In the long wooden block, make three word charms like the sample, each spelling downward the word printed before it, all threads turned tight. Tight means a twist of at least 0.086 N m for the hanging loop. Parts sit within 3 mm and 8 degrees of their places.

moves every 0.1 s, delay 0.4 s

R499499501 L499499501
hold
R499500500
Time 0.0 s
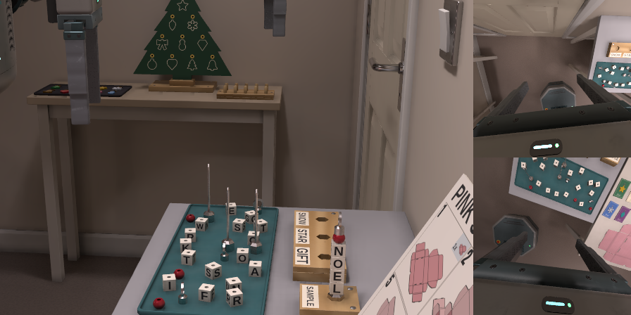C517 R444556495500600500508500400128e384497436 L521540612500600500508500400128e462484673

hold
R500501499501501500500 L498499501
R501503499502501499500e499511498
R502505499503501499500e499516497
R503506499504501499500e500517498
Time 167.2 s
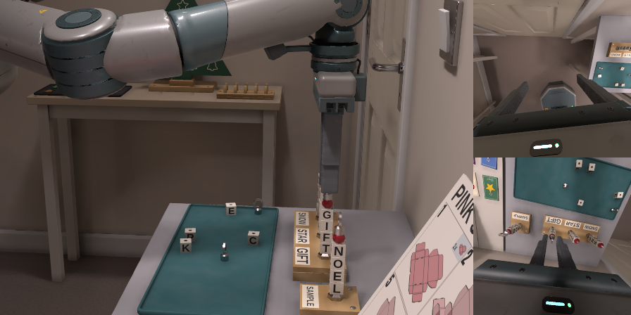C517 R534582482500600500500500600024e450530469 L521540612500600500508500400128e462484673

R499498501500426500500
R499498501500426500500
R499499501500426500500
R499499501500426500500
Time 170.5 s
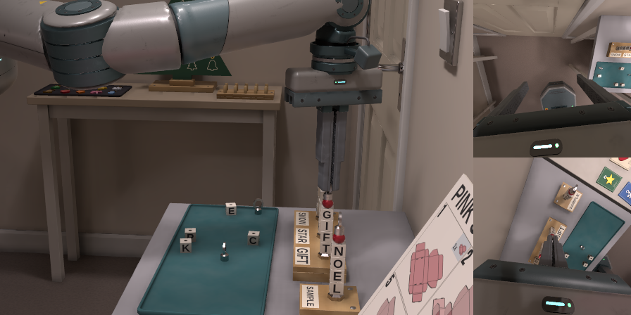C517 R534582483500600500401500487003e450527469 L520540612500600500508500400128e462484673

R499498501500569500500
R499498501500569500500
R499498501500569500500
R499498501499555500500
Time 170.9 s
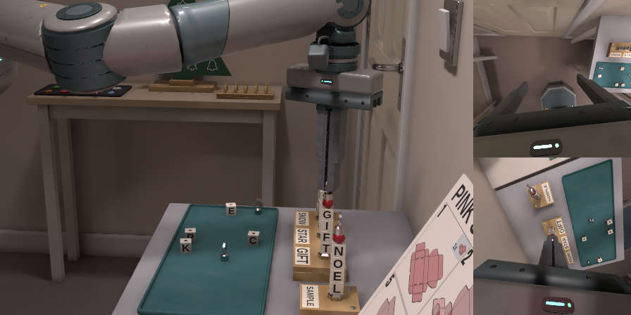C517 R534582482500600500421500561003e450528469 L521540612500600500508500400128e462484673

R498498501499534500500
hold
R498498501500505499500
hold
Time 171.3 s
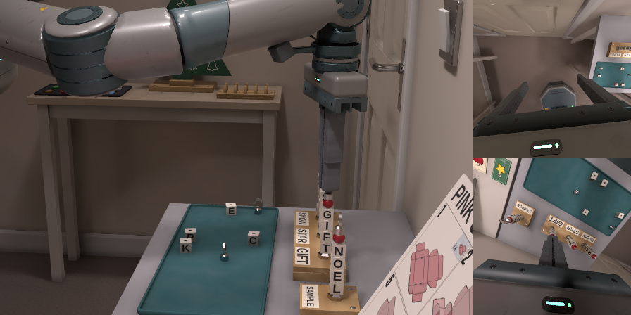C517 R534582482500600500487500599003e451529469 L521540612500600500508500400128e462484673

hold
hold
R499498501500500500521
hold
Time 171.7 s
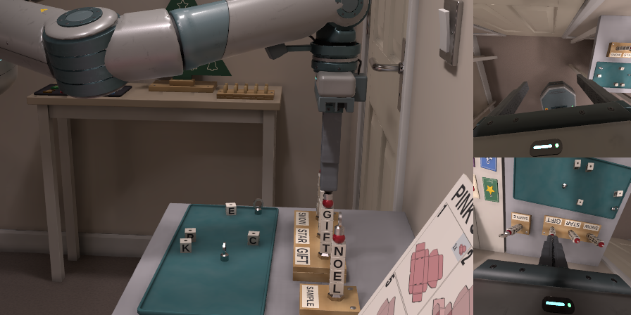C517 R534582482500600500507500600003e451529469 L521540612500600500508500400128e462484673

hold
hold
R499499501500494500500
R499499501500474500500
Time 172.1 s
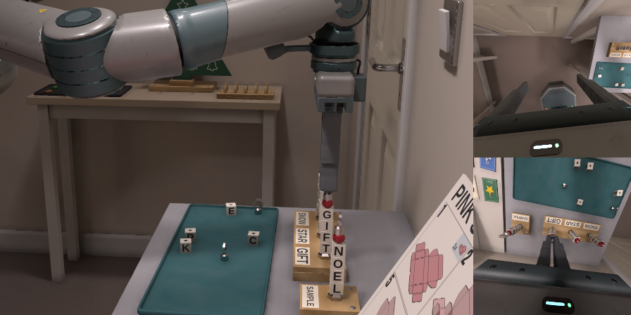C517 R534582482500600500508500600022e450529469 L520540612500600500508500400128e462484673

R499499501500452500500
R498498501499435500500
R498498501499429500500
R499498501500427500500
R499498501500427500500
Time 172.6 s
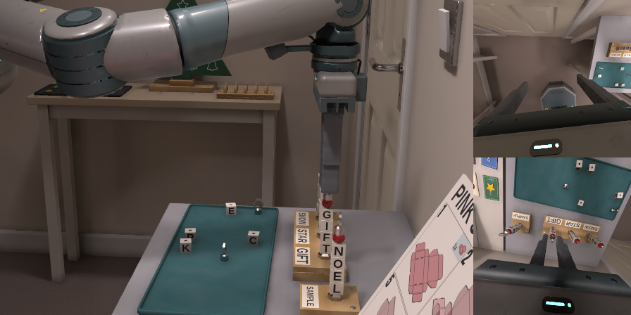C517 R534582482500600500500500600024e451529469 L520540612500600500508500400128e462484673

R499499501500426500500
R498499501500426500500
R498499501500426500500
R499498501500427500500
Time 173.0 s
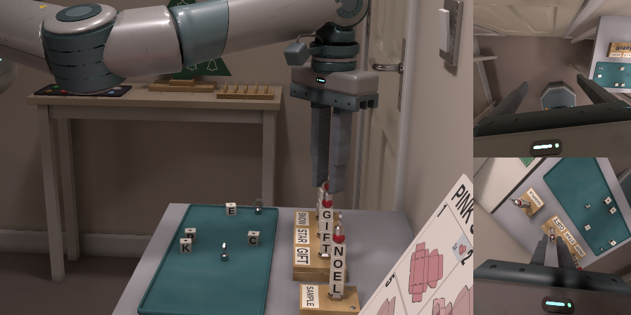C517 R534582483500600500431500573024e450528469 L520540612500600500508500400128e462484673

R499498501500427500500
R499498501500427500500
R499498501500426500500
R499498501500429500500
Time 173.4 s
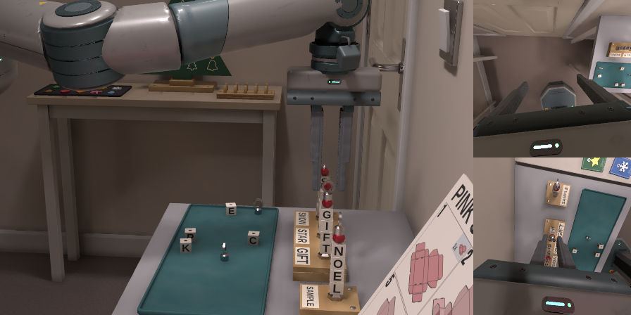C517 R534582483500600500400500497024e450527469 L520540612500600500508500400128e462484673

R499498500500441500500
R498499500500456500500
R498499501500472500500
R498499501499484500500
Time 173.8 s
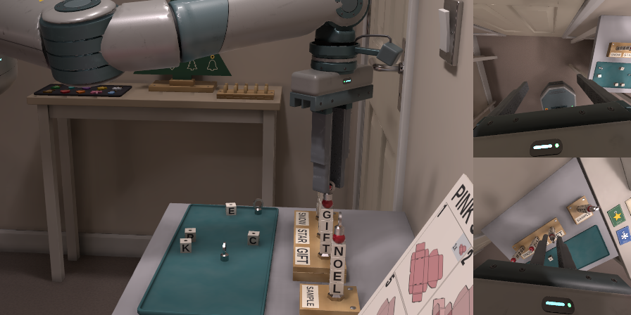C517 R534582483500600500435500424024e450526468 L520540612500600500508500400128e462484673

hold
hold
hold
R499498501500500500476
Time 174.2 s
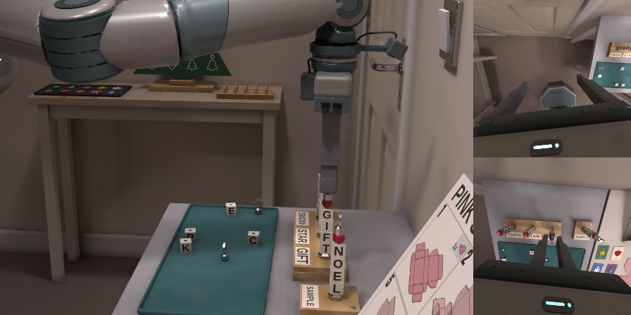C517 R534582482500600500487500401024e450525468 L520540612500600500508500400128e462484673

hold
hold
hold
R499498501500505500500
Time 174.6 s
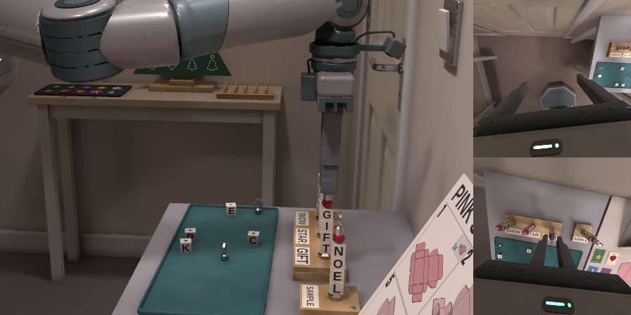C517 R534582482500600499493499400024e450525468 L520540612500600500508500400128e462484673

R499498501500524500500
R499498501500545500500
R498498501500561499500
R498498501500567499500
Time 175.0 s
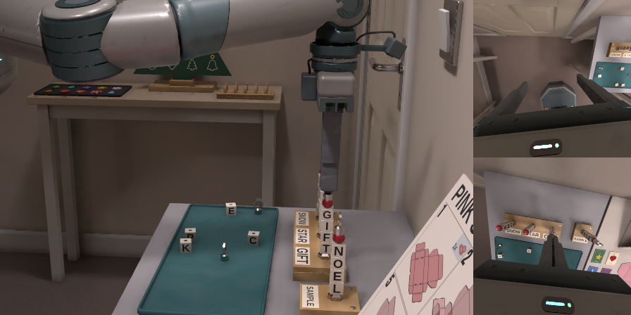C517 R534582482500600500493500400003e450525468 L521540612500600500508500400128e462484673

R498498501500568499500
R499498501500569500500
R499498501500569500500
R499498501500569500500
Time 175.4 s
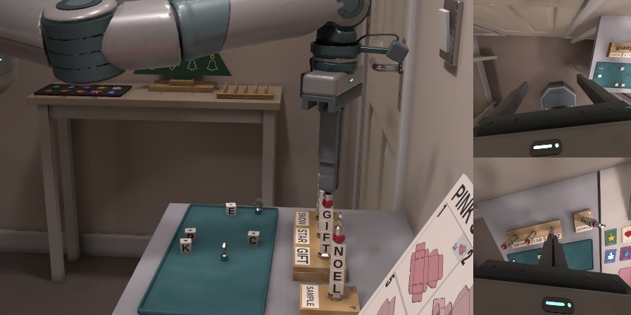C517 R534582483500600500447500415003e450525469 L521540612500600500508500400128e462484673

R499498501500569500500
R499498501500569499500
R499498501500569499500
R499498501499569500500
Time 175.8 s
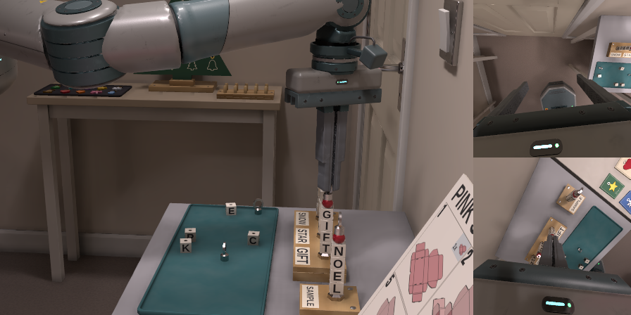C517 R534582482500600500403500477003e450526469 L521540612500600500508500400128e462484673

R498498501500569500500
R499498501500569500500
R498498501500569499500
R499498501500564500500
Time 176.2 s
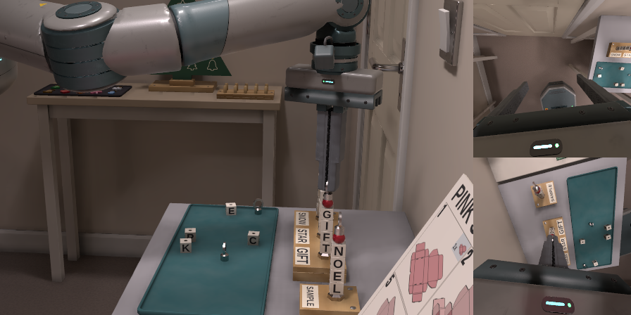C517 R534582482500600500415500553003e450527469 L521540612500600500508500400128e462484673

R499498501499545500500
R499498501500525500500
hold
hold
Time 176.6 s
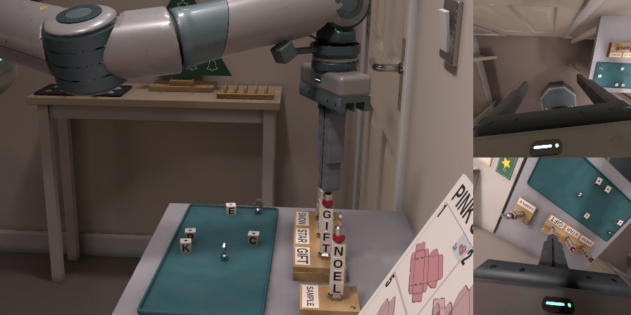C517 R534582482500600500477500597003e450528469 L521540612500600500508500400128e462484673

hold
R499499501500500500521
hold
hold
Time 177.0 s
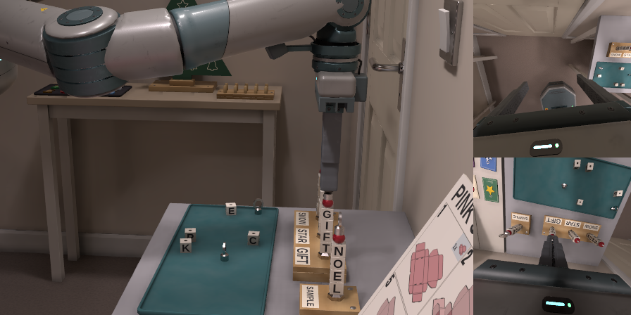C517 R534582482500600500508500600003e451529470 L521540612500600500508500400128e462484673

R498498501
R498498501499499499500
R498498501499485499500
R499499501500463500500
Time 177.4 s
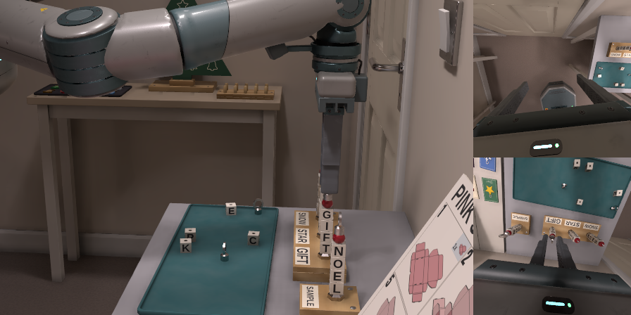C517 R534582482500600500508500600024e451529470 L520540612500600500508500400128e462484673

R499499501500442500500
R499498501500431500500
R499498501500427500500
R499498501500427500500
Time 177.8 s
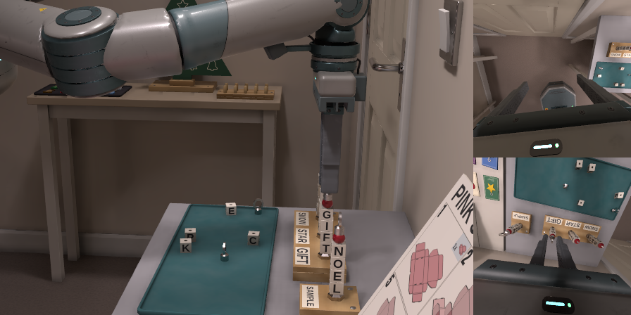C517 R534582482500600500500500600024e450529469 L520540612500600500508500400128e462484673

R498498501500426500500
R498499501500426500500
R498498501500426500500
R499499501500427500500
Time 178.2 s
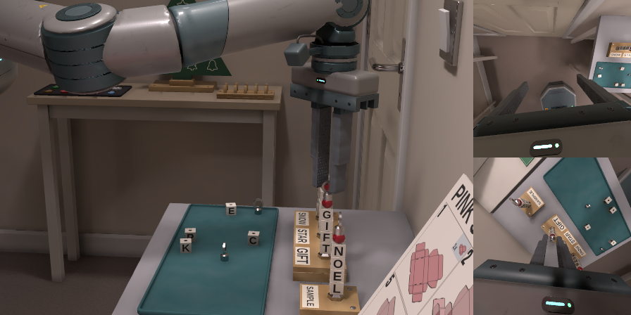C517 R534582482500600500431500573024e450528469 L521540612500600500508500400128e462484673

R499498501500427500500
R499498501500427500500
R499498501500426500500
R499498501500426500500
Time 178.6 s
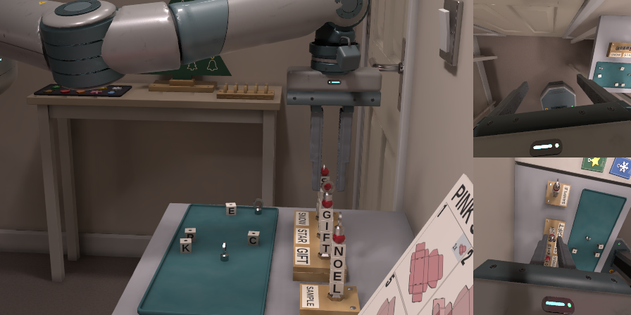C517 R534582482500600500400500497024e450527469 L520540612500600500508500400128e462484673

R499499501500435500500
R498499501500448500500
R498499501499465500500
R498498501500479500500
